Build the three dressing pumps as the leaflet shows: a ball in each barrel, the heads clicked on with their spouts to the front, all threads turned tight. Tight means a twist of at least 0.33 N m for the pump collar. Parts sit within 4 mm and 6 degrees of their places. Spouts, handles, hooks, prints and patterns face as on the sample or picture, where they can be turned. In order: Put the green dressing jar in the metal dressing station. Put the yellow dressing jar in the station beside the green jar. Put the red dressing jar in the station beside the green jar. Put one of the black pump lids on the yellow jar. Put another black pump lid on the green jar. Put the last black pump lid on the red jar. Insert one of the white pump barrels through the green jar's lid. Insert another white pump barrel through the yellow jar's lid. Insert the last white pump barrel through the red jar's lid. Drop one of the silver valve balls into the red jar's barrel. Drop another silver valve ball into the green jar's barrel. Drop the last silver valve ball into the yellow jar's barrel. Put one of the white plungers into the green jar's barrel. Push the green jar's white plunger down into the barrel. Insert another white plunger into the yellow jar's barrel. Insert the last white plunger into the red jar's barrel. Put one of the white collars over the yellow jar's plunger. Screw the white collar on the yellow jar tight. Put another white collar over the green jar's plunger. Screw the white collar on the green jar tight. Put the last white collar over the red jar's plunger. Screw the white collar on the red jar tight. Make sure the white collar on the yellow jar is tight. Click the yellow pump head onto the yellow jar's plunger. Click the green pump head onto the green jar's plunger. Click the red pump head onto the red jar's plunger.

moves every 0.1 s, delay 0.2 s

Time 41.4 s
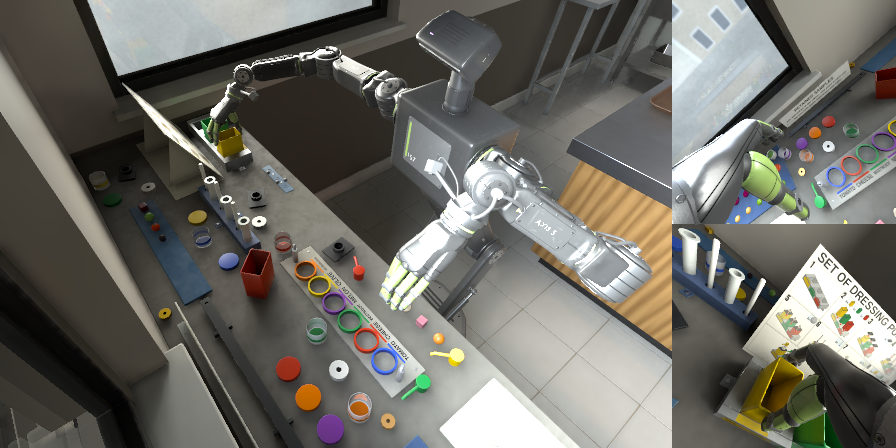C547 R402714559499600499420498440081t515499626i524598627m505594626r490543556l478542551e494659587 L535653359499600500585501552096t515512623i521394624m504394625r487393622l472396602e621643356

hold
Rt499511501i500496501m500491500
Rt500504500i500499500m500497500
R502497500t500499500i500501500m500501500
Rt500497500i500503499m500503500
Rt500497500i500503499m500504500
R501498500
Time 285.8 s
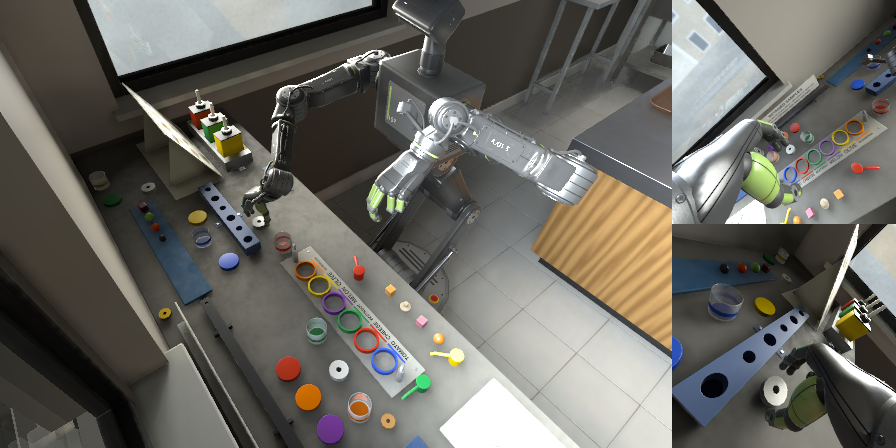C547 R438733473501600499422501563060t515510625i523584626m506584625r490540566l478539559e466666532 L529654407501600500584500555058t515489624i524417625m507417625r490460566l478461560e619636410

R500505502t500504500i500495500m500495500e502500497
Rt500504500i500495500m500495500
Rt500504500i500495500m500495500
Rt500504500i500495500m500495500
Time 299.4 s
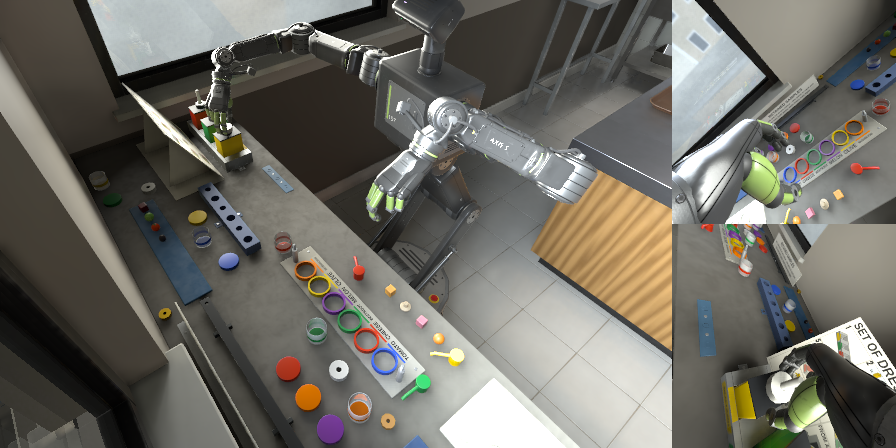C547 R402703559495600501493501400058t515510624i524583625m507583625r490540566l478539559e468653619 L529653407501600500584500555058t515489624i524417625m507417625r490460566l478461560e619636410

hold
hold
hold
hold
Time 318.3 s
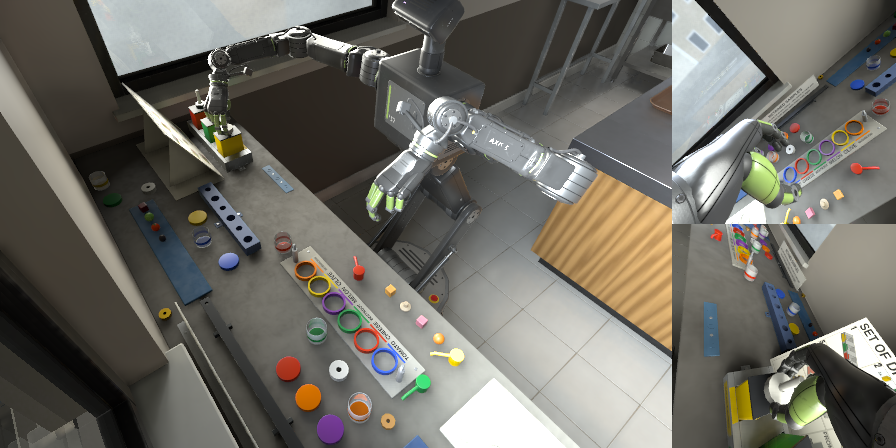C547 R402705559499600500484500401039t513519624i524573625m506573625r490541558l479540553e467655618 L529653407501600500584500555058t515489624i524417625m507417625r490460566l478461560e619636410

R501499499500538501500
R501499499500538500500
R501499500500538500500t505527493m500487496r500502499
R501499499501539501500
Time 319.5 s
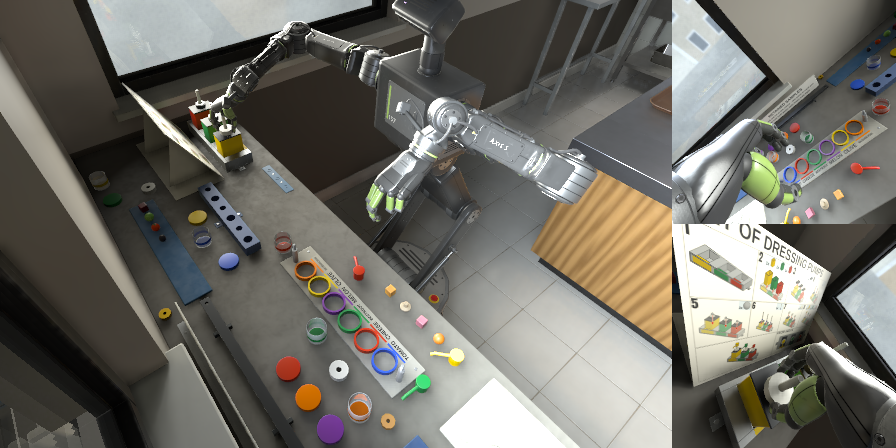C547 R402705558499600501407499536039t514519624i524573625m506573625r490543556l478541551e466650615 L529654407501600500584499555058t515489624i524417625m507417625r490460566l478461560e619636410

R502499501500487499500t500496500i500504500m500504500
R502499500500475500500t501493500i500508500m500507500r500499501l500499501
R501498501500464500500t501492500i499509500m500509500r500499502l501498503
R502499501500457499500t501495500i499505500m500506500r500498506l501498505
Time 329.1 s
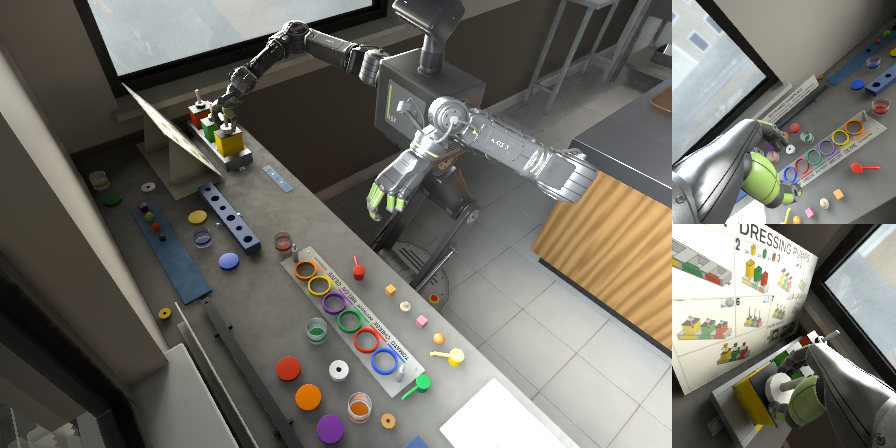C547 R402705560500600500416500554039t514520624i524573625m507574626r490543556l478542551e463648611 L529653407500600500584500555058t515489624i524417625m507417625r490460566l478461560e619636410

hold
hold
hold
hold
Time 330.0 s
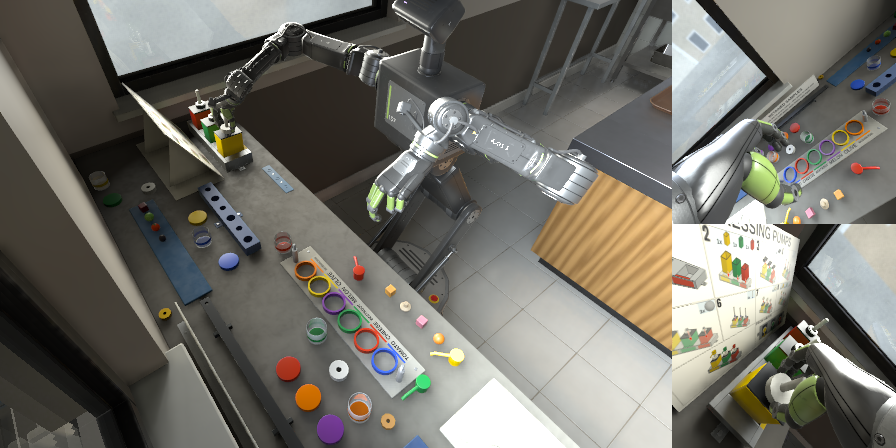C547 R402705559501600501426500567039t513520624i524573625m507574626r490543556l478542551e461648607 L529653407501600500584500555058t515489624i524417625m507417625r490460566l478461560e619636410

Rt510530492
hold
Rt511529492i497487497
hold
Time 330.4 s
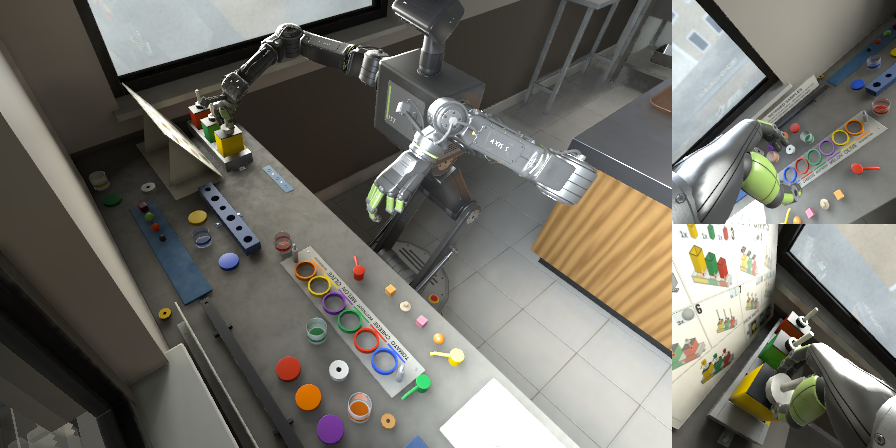C547 R402705559500600500437500577038t511520624i525572625m507575626r490543556l478542551e460647604 L529654407501600500584499555058t515489624i524417625m507417625r490460566l478461560e619636410

Rm499485495
Rt510529492
hold
hold
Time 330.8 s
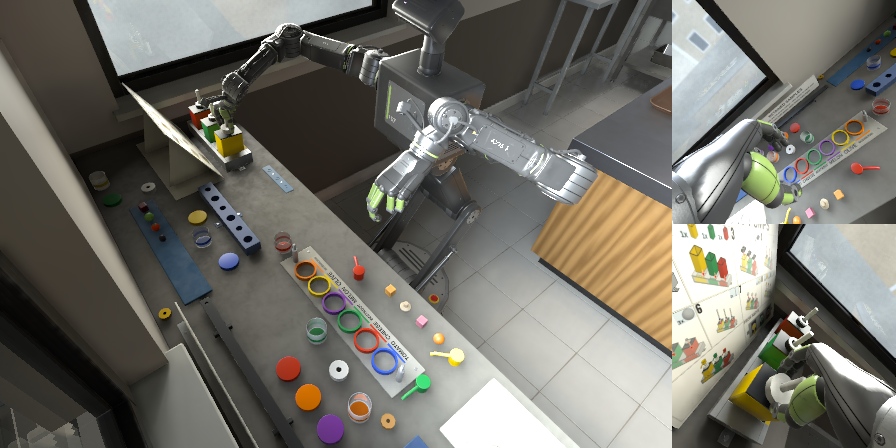C547 R402705559500600500437500577039t513519624i525572625m507574626r490543556l478542551e460647604 L529653407501600500584500555058t515489624i524417625m507417625r490460566l478461560e619636410

hold
R500500502500495500500t511530491m498484495
R499500501500489500500t508523495i498490498m499488497
R499499501500492500500t502508499i499497499m500496499
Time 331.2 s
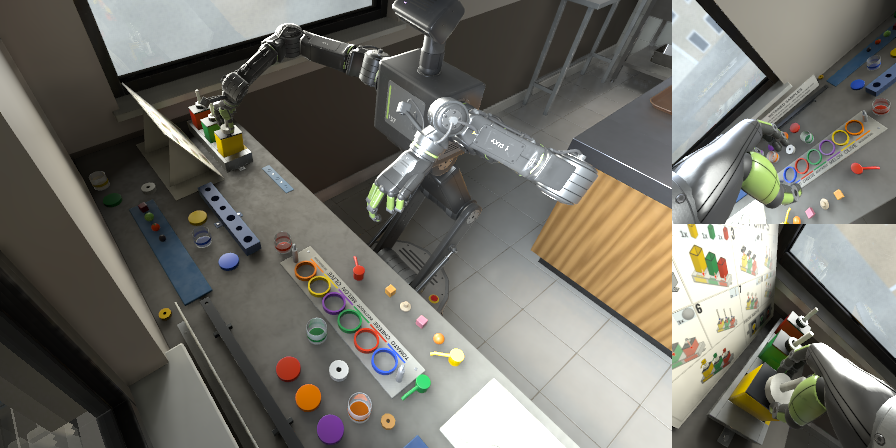C547 R402705559500600501436500576039t513519624i524572625m507574626r489543556l478542551e460647604 L529653407501600500584500555058t515489624i524417625m507417625r490460566l478461560e619636410

R499498501t498499500i500501500m501502500
Rt497497500i500503500m501504500
Rt498496500i500505500m500506500
Rt500490500i500511500m500510500r500498504l501498503
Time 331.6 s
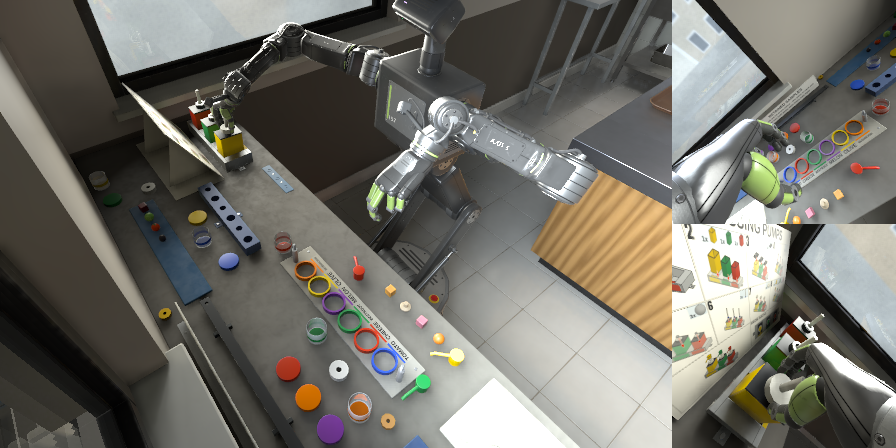C547 R402705559500600501429500570043t514517625i524574625m507575626r490543556l478542551e461648606 L529653407500600500584500555058t515489624i524417625m507417625r490460566l478461560e619636410

Rt501491499i500508500m499506499r500499504l500499503
Rt501496500r500498507l501498505
Rt501500500r500500504l500499503
Rt501502500r500500504
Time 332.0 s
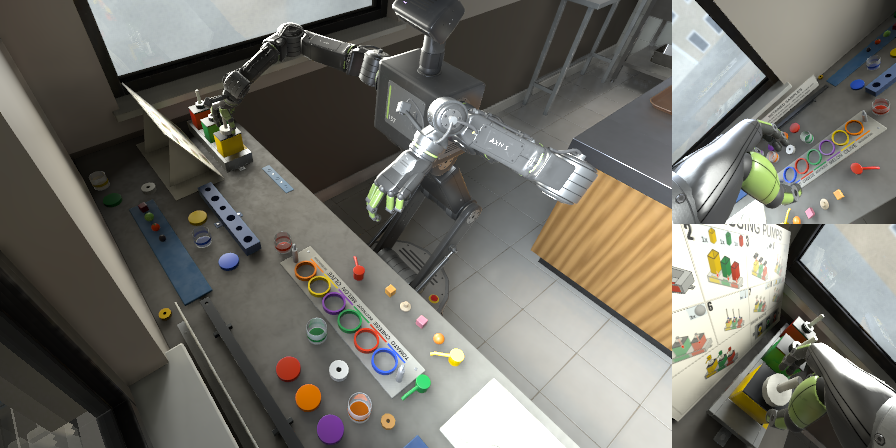C547 R402705559500600501429500570061t514508624i524584625m507584625r490542559l478541554e461648606 L529653407501600500584500555058t515489624i524417625m507417625r490460566l478461560e619636410

Rr500500502l500500502
R501497500r500500502 L500499500500501500500
R501488501r500500502 L495501500500505500500
R501477501l501500501 L489503499500511500500
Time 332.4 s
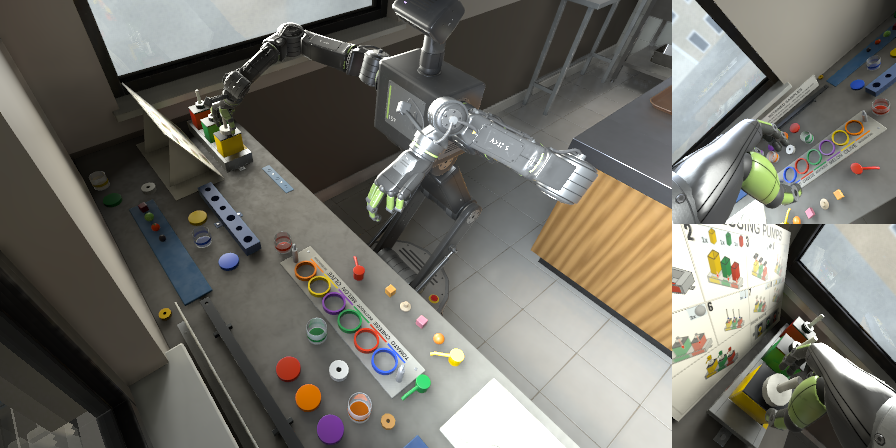C547 R402705559500600501429500570059t515509624i524584625m506584625r490541564l478540557e461648606 L529653407501600500584500555058t515489624i524417625m507417625r490460566l478461560e619636410

R501463500r500499501l501500501e502486499 L482505498500519500500
R504453499500497500500e503483500 L476506497500525501500t500501500
R515454494500488500500l500500501e507485508 L472507496500528501500
R528463489500478499500 L470508496500530500500
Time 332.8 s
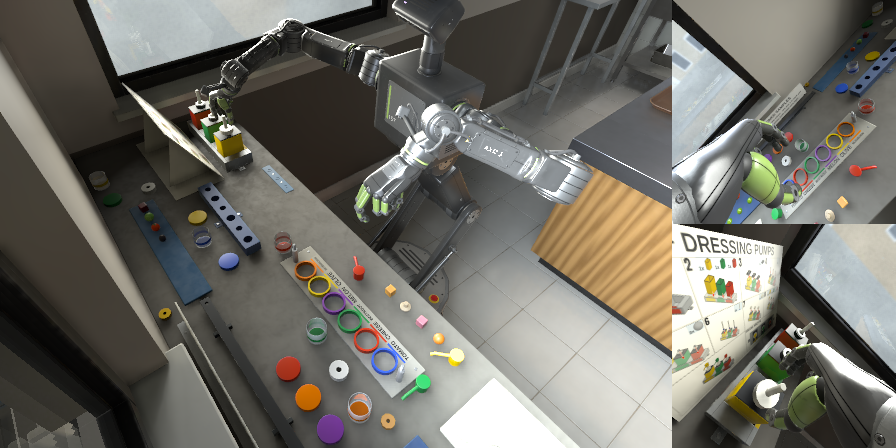C547 R402693559500600500428500570059t515510624i524584625m506584625r490541566l479540559e461644606 L522655406501600500594499535058t515489624i524417625m507417625r490460566l478461560e616636409

R537472485500471499500 L470508497500530501500
R541478483499467499500 L470507497500530501500m500499500
R542481482499466499500 L470507496500530501500
R542481482499466499500 L470508496500530501500e456498499
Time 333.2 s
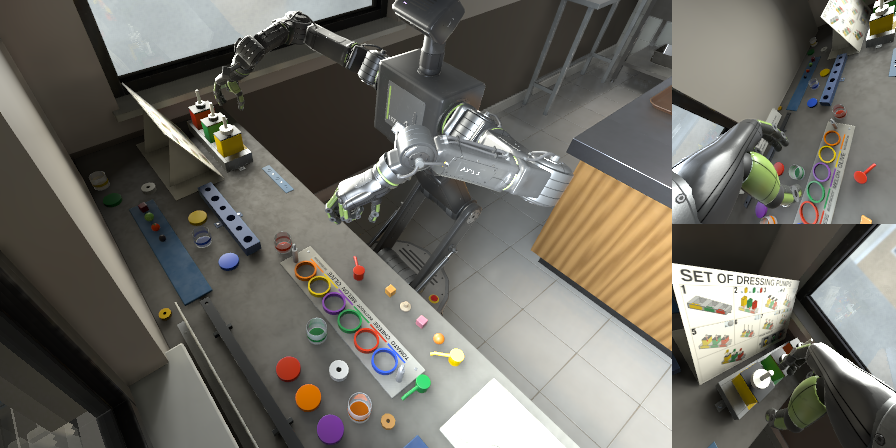C547 R414678554500600501409500540059t515510624i524584625m506584625r490540566l478540559e466640613 L509659404500600500600500491058t515490624i524417625m507417625r490460566l478461560e605635407

R542482482499466499500 L471508496500529500500
R542481482499465499500 L473507497499527500500
R541481482499466499500 L480506498499522501500
R540482483499468499500 L487503498500515501500
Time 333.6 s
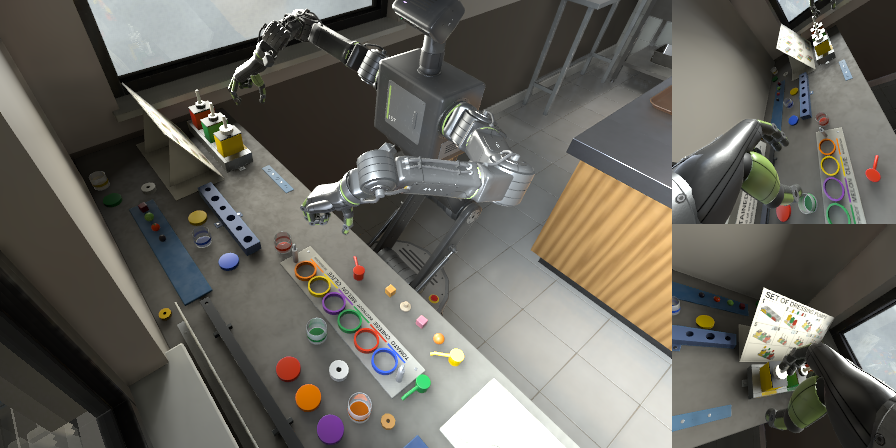C547 R432670545500600500401500490059t515510624i524584625m506584625r490540566l478540559e471641621 L495662403500600500586500449059t515490624i524417625m507416625r490460566l478461560e586634407

R533485487499474499500e505496505 L495500499500507501500
R524489490499481499500 L500499500
R513494494499490499500 L502499500499500500500
R505498498
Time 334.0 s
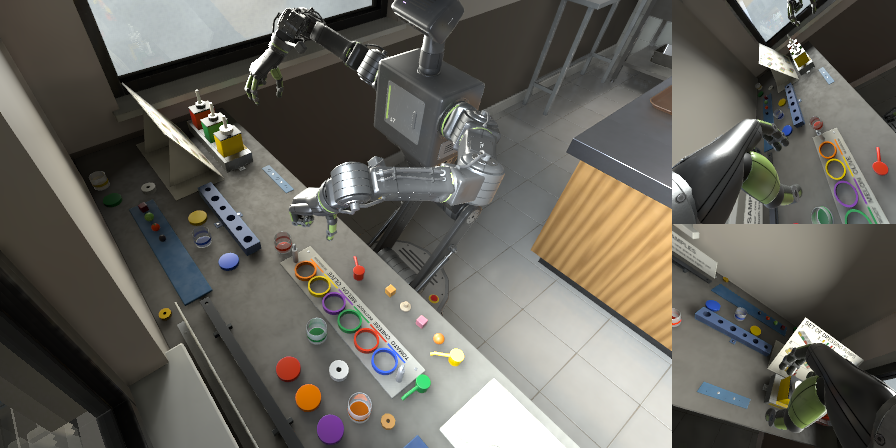C547 R447663539500600500414500449059t515510624i524584625m506584625r490540566l478540559e473641624 L489664402499600500575501434059t515490624i524417625m507416625r490460566l478461560e573636409

hold
hold
hold
hold
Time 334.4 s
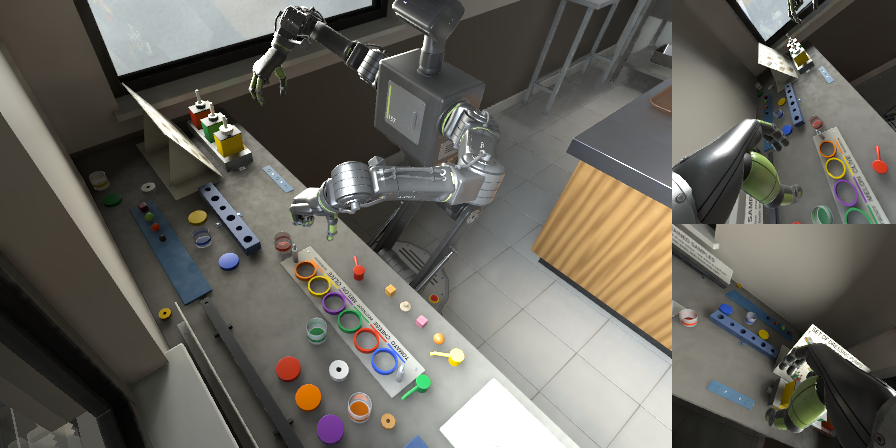C547 R449662538501600499417500444059t515510624i524584625m506584625r490540566l478540559e474641624 L489664402500600500575500434059t515490624i524417625m507416625r490460566l478461560e572636409

hold
R502498501 L502498499
hold
hold
hold
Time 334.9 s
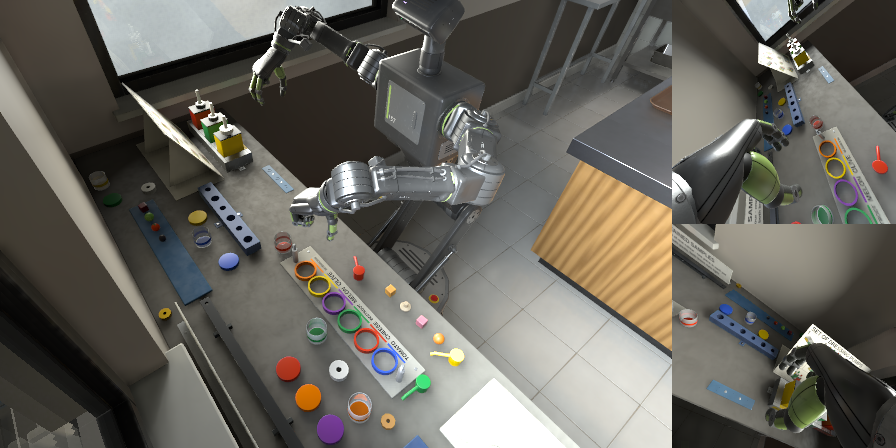C547 R449662538501600499417500444059t515510624i524584625m506584625r490540566l478540559e474641624 L490664402500600500575500434059t515490624i524417625m507416625r490460566l478461560e572636409

B502499498
R501499500 B506497490
B513494479
B520491467
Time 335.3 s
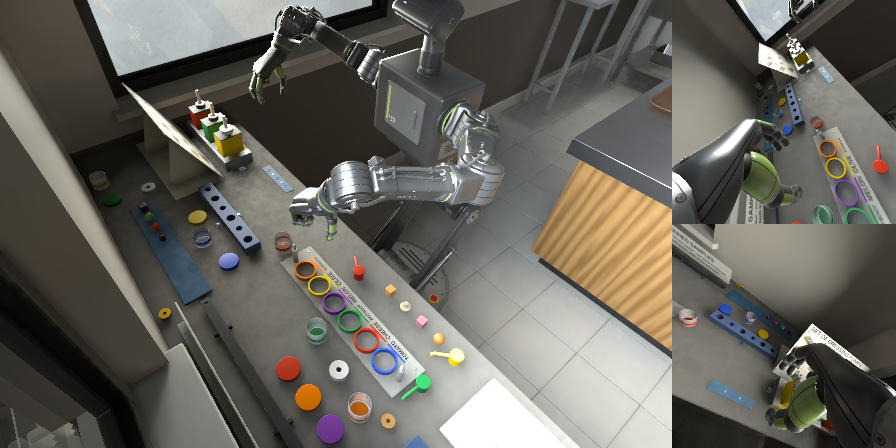C547 R449662538501600499417500445059t515510624i524584625m506584625r490540566l478540559e474641624 L489664402499600500575500433059t515490624i524417625m507416625r490460566l478461560e572636409

B526488457
B531484449
R498500502500500500500 B535481441
B539479434
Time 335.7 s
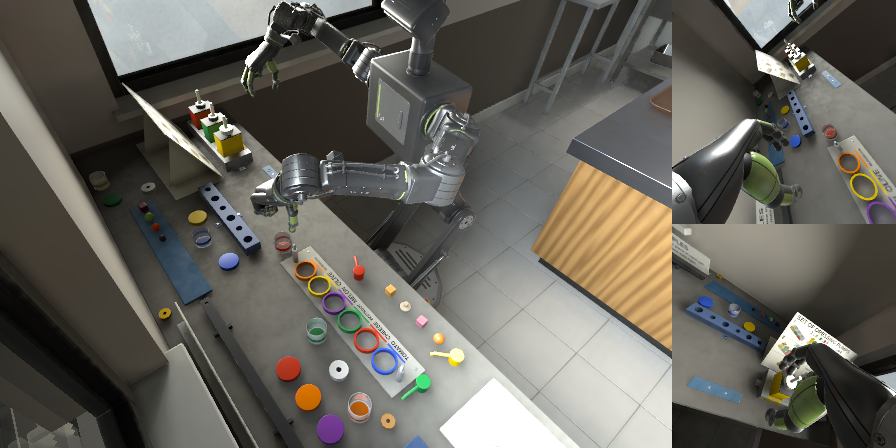C547 R440662550501600499411500454059t515510624i524584625m506584625r490540566l478540559e474641631 L465664410499600500567500426059t515490624i524417625m507416625r490460566l478461560e551636409

B542478428
B545477425
B546476423
B546475422
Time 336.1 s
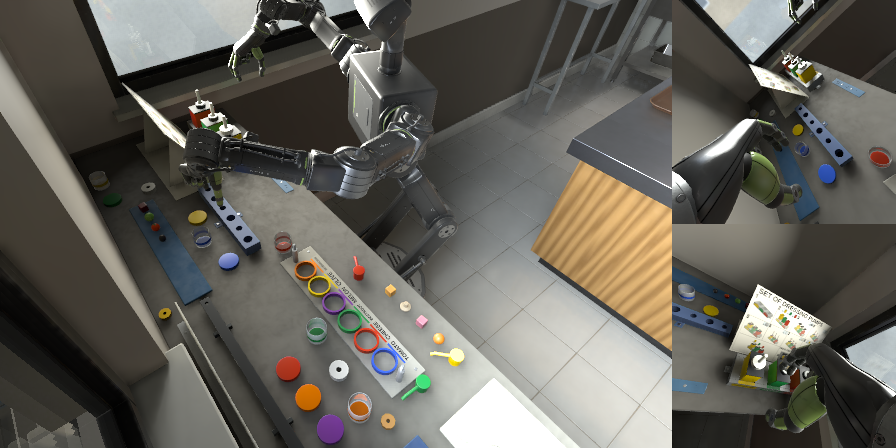C547 R426662576500600499404500473059t515510624i524584625m506584625r490540566l478540559e476641648 L421664434499600500550500413059t515490624i524417625m507416625r490460566l478461560e508636414

L502499502 B545476423
B543477426
B541478431
B537480437
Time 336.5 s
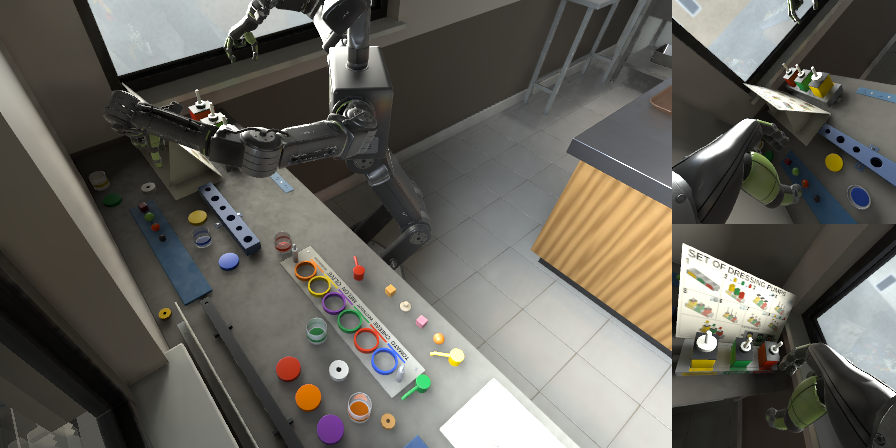C547 R417662608500600499400500497059t515510624i524584625m506584625r490540566l478540559e483641666 L379664471500600500528500404059t515490624i524417625m507416625r490460566l478461560e459636431

B533483444
B528486453
B523489462
B517492472
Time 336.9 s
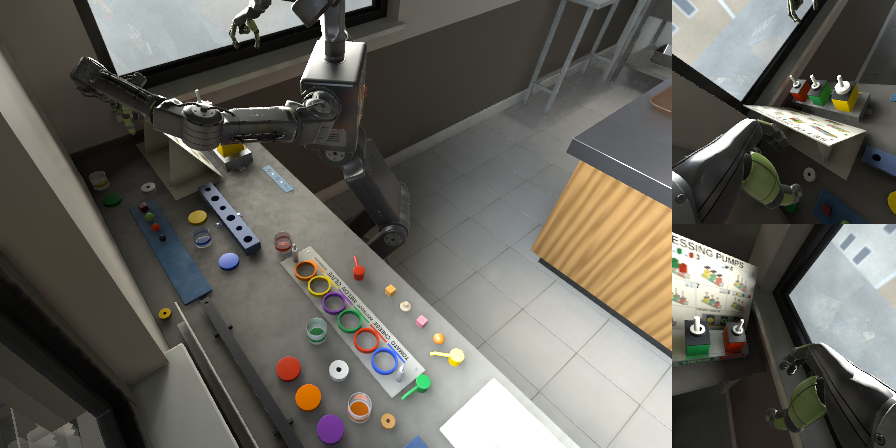C547 R416662635500600499401500515059t515510624i524584625m506584625r490540566l478540559e492641680 L353664507500600500510500400059t515490624i524417625m507416625r490460566l478461560e423636453

B510495483
R502498497
hold
hold
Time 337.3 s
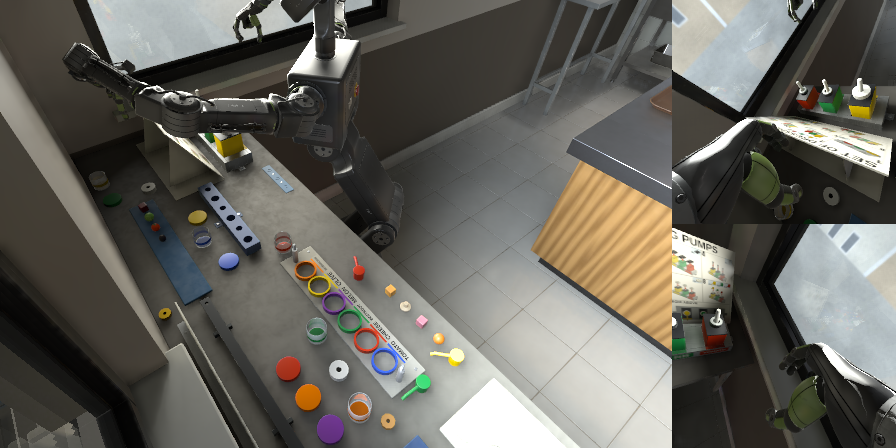C547 R417662645500600499403500523059t515510624i524584625m506584625r490540566l478540559e497641685 L344664523500600500503500400059t515490624i524417625m507416625r490460566l478461560e407636466

hold
hold
hold
hold
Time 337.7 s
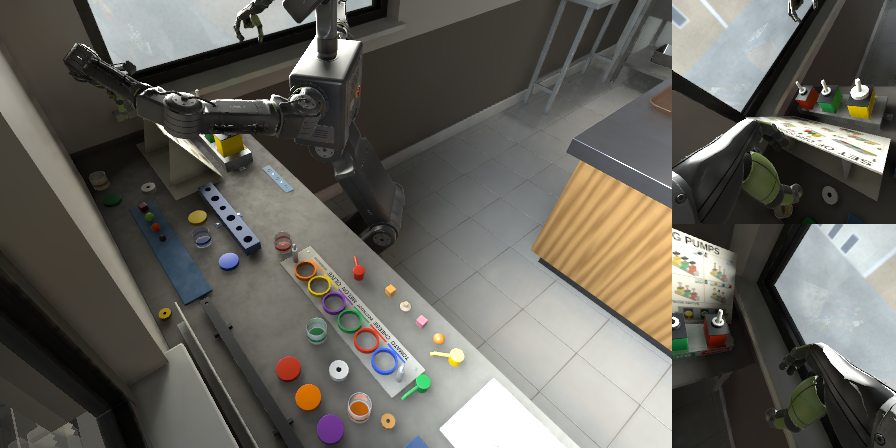C547 R417662644500600499403500523059t515510624i524584625m506584625r490540566l478540559e497641685 L345664521499600500503500400059t515490624i524417625m507416625r490460566l478461560e407636466

hold
hold
hold
L496506494
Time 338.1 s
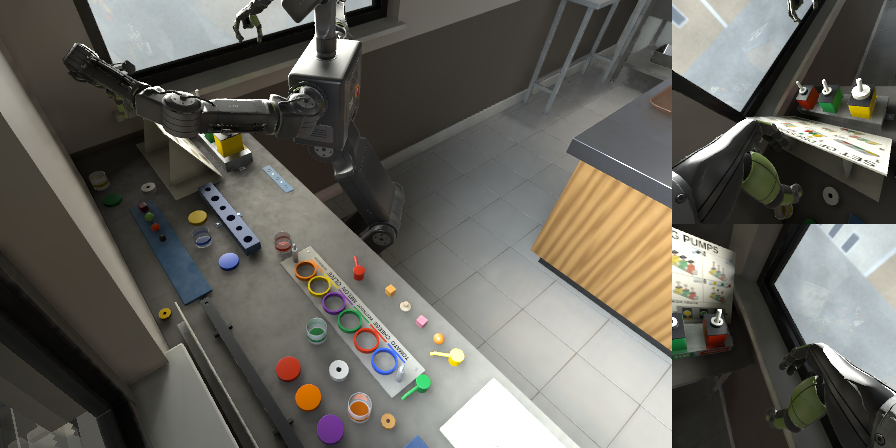C547 R417662644500600499403500523059t515510624i524584625m506584625r490540566l478540559e496641685 L345664522499600500503500400059t515490624i524417625m507416625r490460566l478461560e407636466

L489515489
L485527485501500500500
L484537483
L488545486
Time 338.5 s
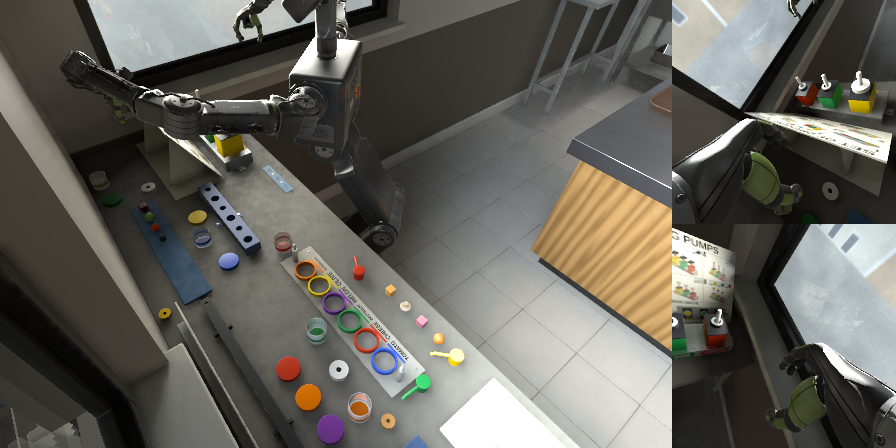C547 R417662644500600499403500523059t515510624i524584625m506584625r490540566l478540559e496641685 L342669519499600500503500400059t515490624i524417625m507416625r490460566l478461560e406638467

L495549492e500521495
L500552497500500501500e502521492
L501552499e499523496
L501551500e499524499
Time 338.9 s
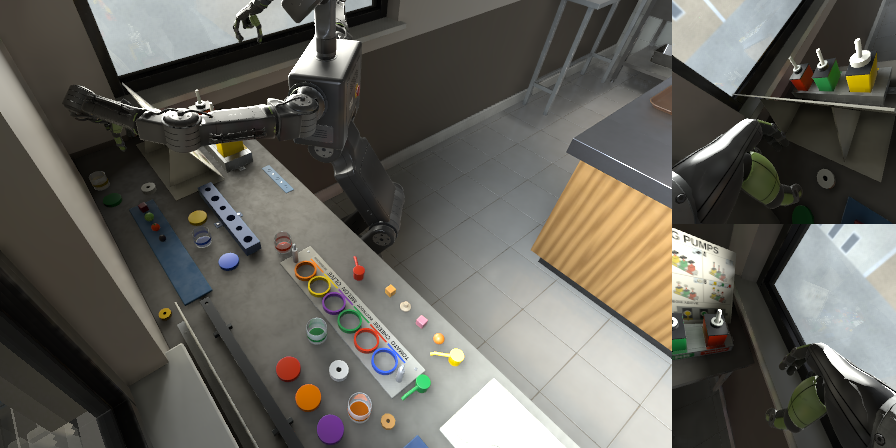C547 R417662644500600499403500523059t515510624i524584625m506584625r490540566l478540559e496641685 L337689514499600501503501400059t515490624i524417625m507416625r490460566l478461560e405647466

L502551500e498523500
L502550500
L502548499
L501538499
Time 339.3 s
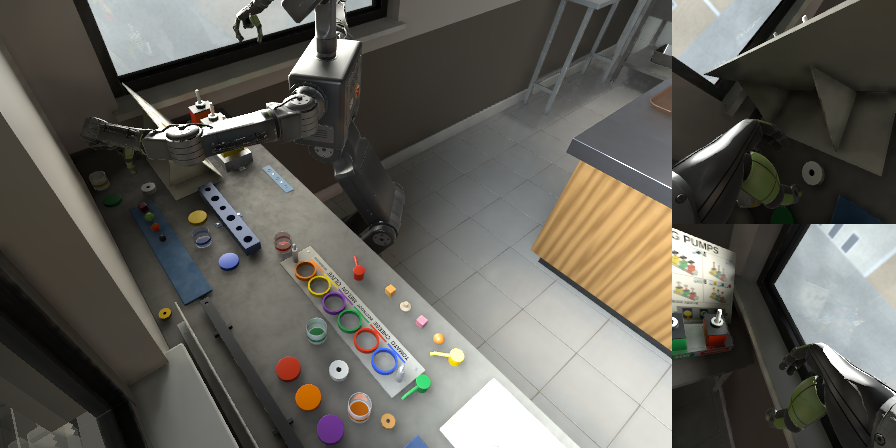C547 R417662644500600499403500523059t515510624i524584625m506584625r490540566l478540559e496641685 L337713514499600501503501400059t515490624i524417625m507416625r490460566l478461560e405657465

L501526500
L501512500
hold
L502498500
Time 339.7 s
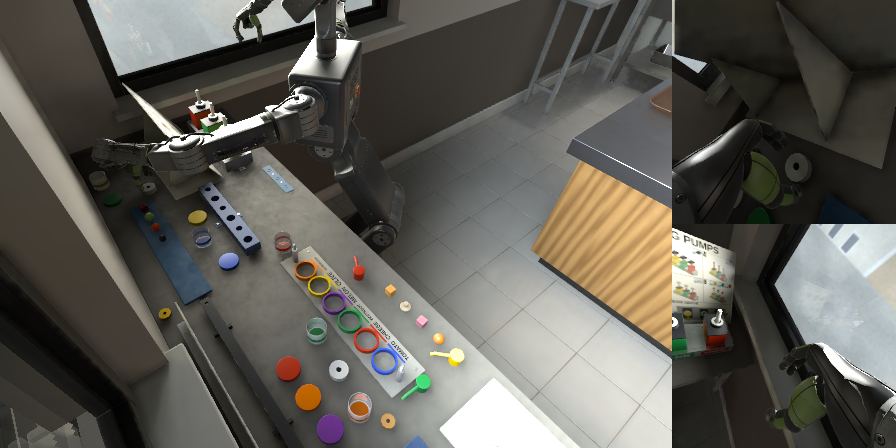C547 R417662644500600499403500523059t515510624i524584625m506584625r490540566l478540559e496641685 L337728514499600501503501400059t515490624i524417625m507416625r490460566l478461560e404666466

hold
hold
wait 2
L500499500
hold
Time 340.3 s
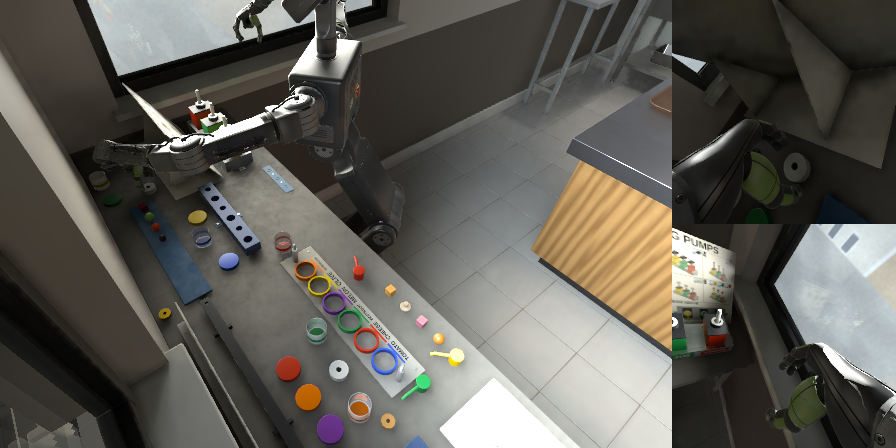C547 R417662644500600499403500523059t515510624i524584625m506584625r490540566l478540559e496641685 L337728514499600501503501400059t515490624i524417625m507416625r490460566l478461560e404666466

hold
hold
L501505500
L501511500
L501514500
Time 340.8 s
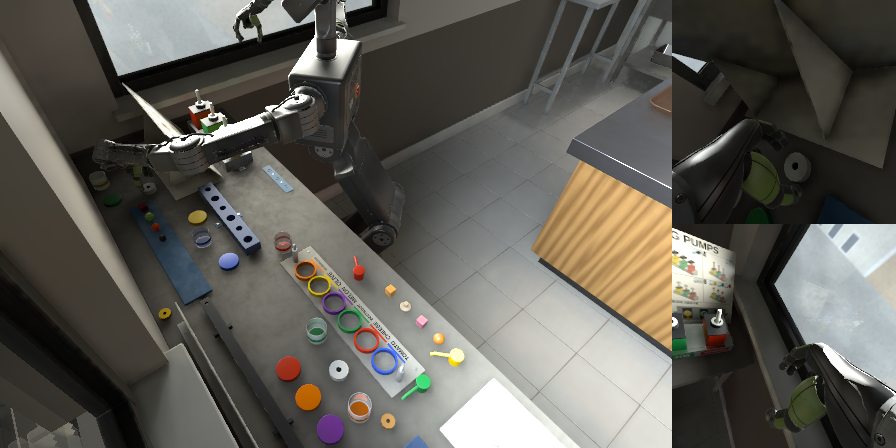C547 R417662644500600499403500523059t515510624i524584625m506584625r490540566l478540559e496641685 L337728514499600501503501400059t515490624i524417625m507416625r490460566l478461560e404666467

L501513500t500495500i500505500m500505500
L501509500
L502505499t500495500i500505500m500505500
Lt500496500i500505500m500505500
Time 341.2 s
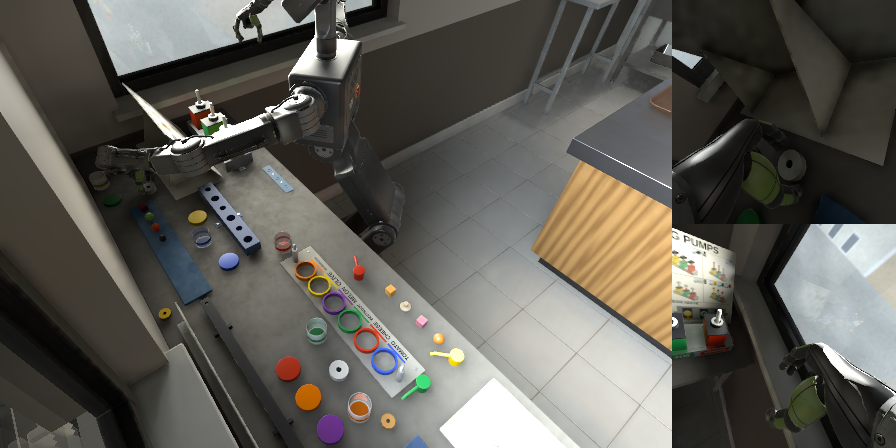C547 R417662644500600499403500523059t515510624i524584625m506584625r490540566l478540559e496641685 L336734514499600501503501400057t515489624i524418625m507417625r490460566l478461560e404669468

Lt500496500i500505500m500505500
Lt500496500i500505500m500505500
Lt500501500i500505500m500505500
Lt500497500i499501500m500502500
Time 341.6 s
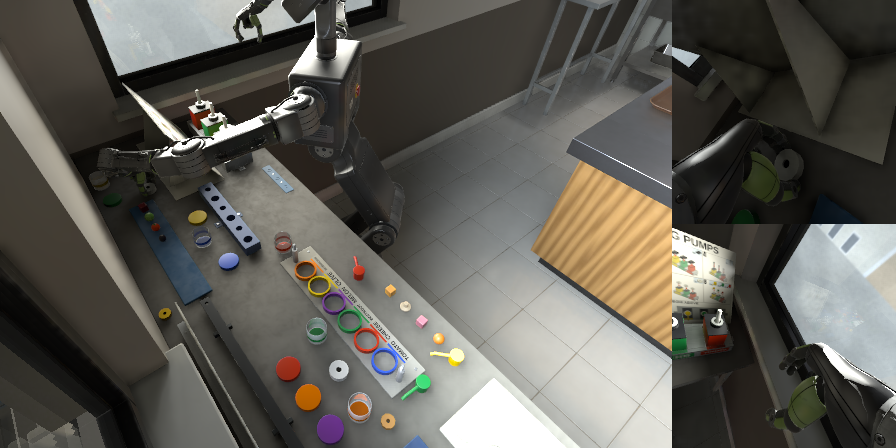C547 R417662644500600499403500523059t515510624i524584625m506584625r490540566l478540559e496641685 L337736514499600501503501400044t515484624i524425625m507424625r490460566l478461560e404670468

Lt501487498i499504499m499504498r500500498l501499498
Lt502478496i499507499m499507498r500500497
L501499500t502477495i499509498m500509497r500500497l501500497
Lt502478495i499511498m500511497r500500497l500500497
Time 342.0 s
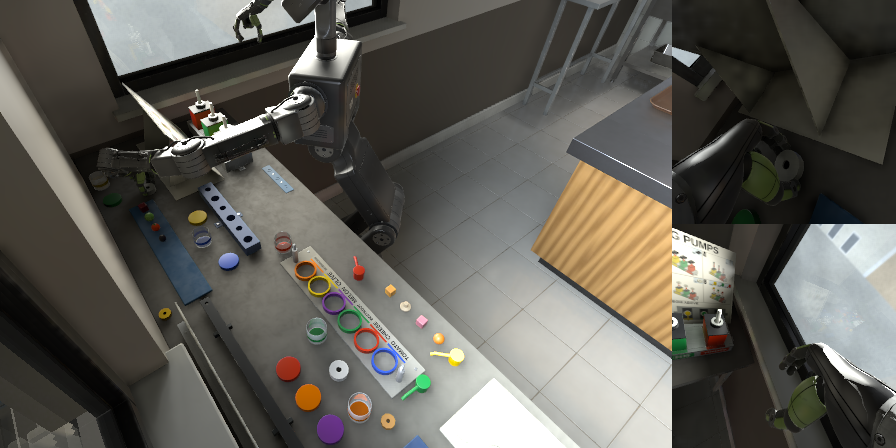C547 R417662644500600499403500523059t515510624i524584625m506584625r490540566l478540559e496641685 L337736514499600501503501400041t515482624i524427625m506426625r490460565l479461559e404670468

Lt501479495i499512497m500512496r500500497
L501497500m500512497r500500497l500500498
L501488500r500500497l501499498e500492499
L501477499e500486496
L501463499t502478495i498511498r500499497l500499498e501480494
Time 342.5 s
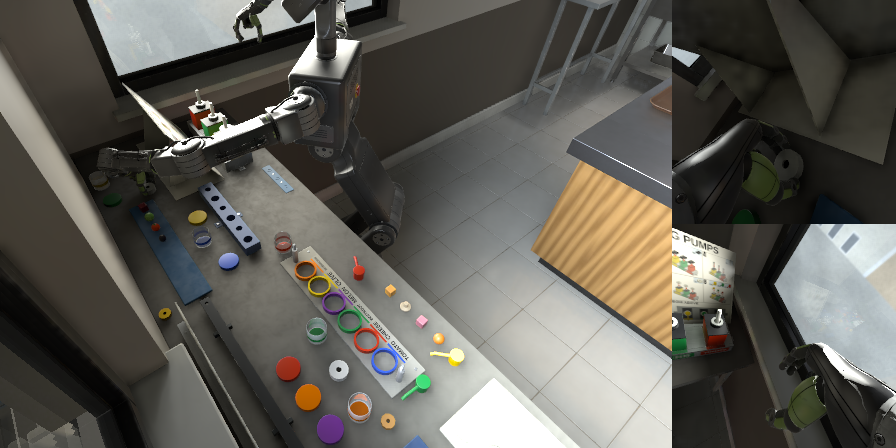C547 R417662644500600499403500523059t515510624i524584625m506584625r490540566l478540559e496641685 L337735514499600501503501400039t515481624i524427625m506426625r490460560l479460555e404670469

L501452500
L501445500
L501445500r499499499l500499499
L501445500e500476501
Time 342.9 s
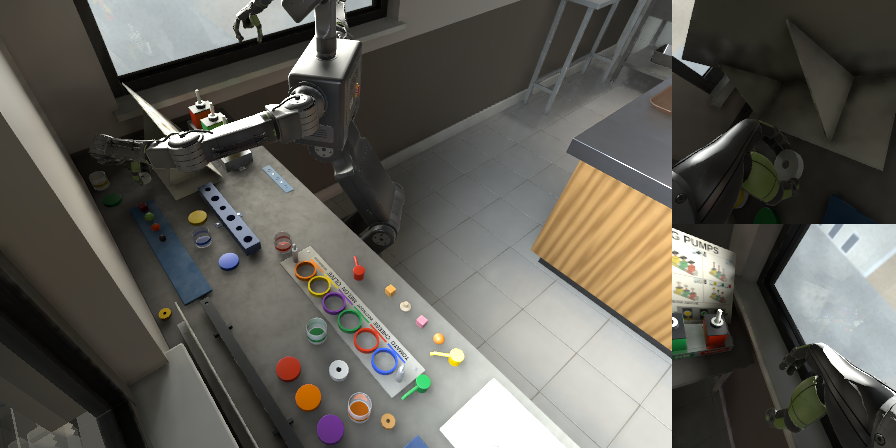C547 R417662644500600499403500523059t515510624i524584625m506584625r490540566l478540559e497640685 L336721514499600501503501400040t515481624i524428625m507427625r491459557l479459552e404662465

L501445500e500473504
L501445500501500500500r500498499l500500499
L501445500
L501444500
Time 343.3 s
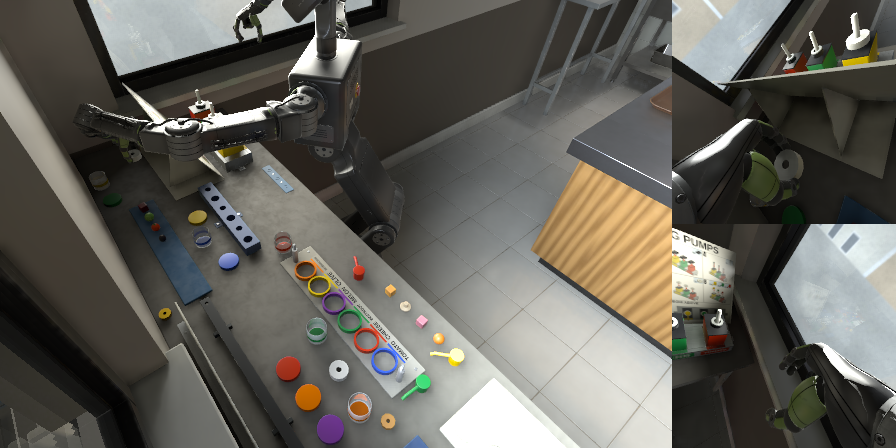C547 R417662644500600499403500523059t515510624i524584625m506584625r490540566l478540559e496641685 L336697514499600501503501400040t515481624i524428625m507427625r490458557l478458552e405651465

L502446502500498500500
L507450509500494500500e502475506
L514456517499488500500e509475495
L521472527499482500500e513482484
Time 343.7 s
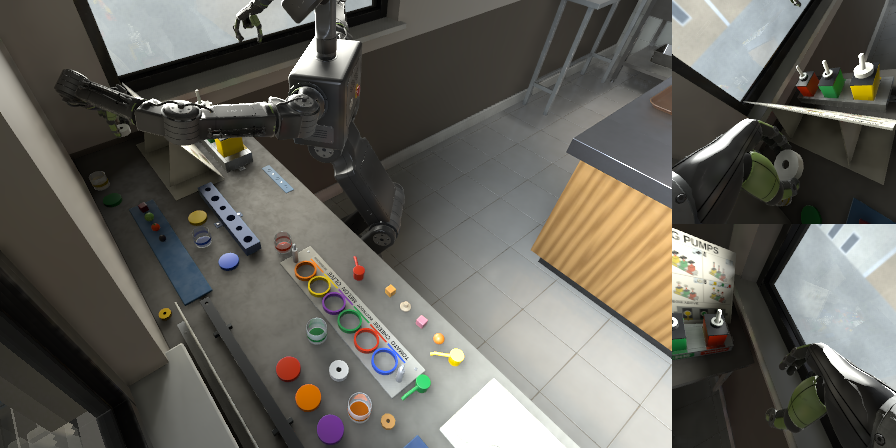C547 R417662644500600499403500523059t515510624i524584625m506584625r490540566l478540559e496641685 L337673514498600502504502400040t515481624i524428625m507427625r490457556l478458551e405641469

L527488534500478500500e515489479
L531495538501475500500e515488482
L533498541501473499500e513484490
L533500543500472499500e510478500
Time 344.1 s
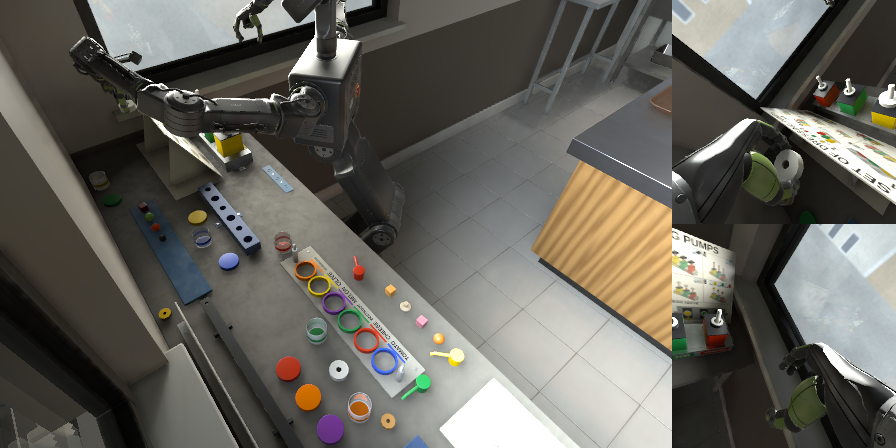C547 R417662644500600499403500523059t515510624i524584625m506584625r490540566l478540559e497641685 L345660526498600500528501404040t515481624i524428625m507427625r490457556l478458551e410633462

L533502544500472500500e507473510
L534505544500473500500e504471520
L534508543500474500500e502470530
L532512542500474500500e500470539
